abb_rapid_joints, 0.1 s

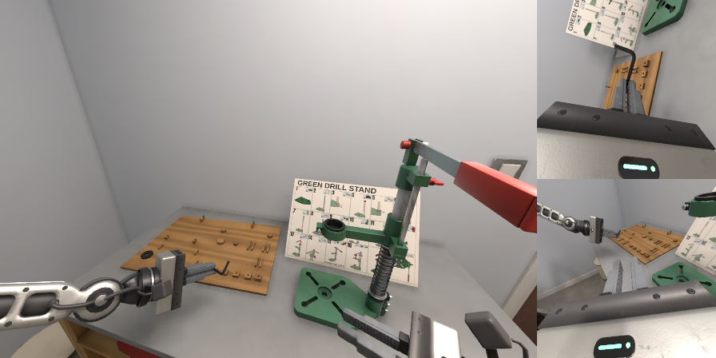R joints 67 62 -93 135 -14 -4 -104, 344 -10 199, 30 94 -16, 95 -30 5, 16. L joints 70 102 -107 131 -76 -12 -106, 394 311 134, 84 -41 -35, -43 -12 -90, 4. Torso joints 415. Base. Head 22 20. Camera 126 36 509, 87 36 -34, 38 -92 0
T_ROB_R: MoveAbsJ [66.6,62.0,-93.4,135.5,-13.6,-3.7,-104.0], vmax, fine, tool0;
T_ROB_R: g_MoveTo 15.6;
T_ROB_L: MoveAbsJ [69.7,102.3,-107.4,130.6,-75.7,-12.4,-106.5], vmax, fine, tool0;
T_ROB_L: g_MoveTo 4.2;
Set_torso [415.3];
Set_base [0.0,0.0,0.0];
Set_head [22.4,20.1];

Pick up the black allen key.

T_ROB_R: MoveAbsJ [51.1,53.1,-83.5,132.7,-19.9,-11.9,-104.5], vmax, fine, tool0;
T_ROB_L: MoveAbsJ [68.1,96.8,-110.9,131.2,-77.6,-26.1,-109.7], vmax, fine, tool0;
T_ROB_L: g_MoveTo 0.0;
